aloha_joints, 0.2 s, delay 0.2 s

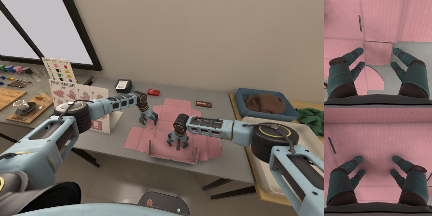R joints 70 13 -108 77 75 -65 -20, 439 -22 817, 0 0 -100, -2 100 0, 63, tips 19 -41 131, 19 39 131, -19 38 131, -19 -41 131. L joints 66 30 -91 61 90 -63 -61, 547 176 840, -1 -21 -98, -2 98 -21, 63, tips 19 40 131, 19 -39 131, -19 -39 131, -19 40 131. Torso joints 786. Base. Camera 127 16 1484, 65 12 -75, 19 -98 0
[1.154, 0.531, -1.593, 1.058, 1.567, -1.095, -1.068, 0.56, 0.019, 0.040, 0.131, 0.019, -0.039, 0.131, -0.019, -0.039, 0.131, -0.019, 0.040, 0.131, 1.224, 0.224, -1.883, 1.344, 1.301, -1.130, -0.355, 0.57, 0.019, -0.041, 0.131, 0.019, 0.039, 0.131, -0.019, 0.038, 0.131, -0.019, -0.041, 0.131, 0.786, 0.000, 0.000, 0.000]

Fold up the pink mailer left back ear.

[1.145, 0.518, -1.592, 1.034, 1.558, -1.075, -1.070, 0.57, 0.019, 0.040, 0.131, 0.019, -0.040, 0.131, -0.019, -0.040, 0.131, -0.019, 0.040, 0.131, 1.204, 0.218, -1.891, 1.316, 1.295, -1.108, -0.369, 0.69, 0.019, -0.048, 0.131, 0.019, 0.046, 0.132, -0.019, 0.047, 0.131, -0.019, -0.046, 0.132, 0.785, 0.000, 0.000, 0.000]
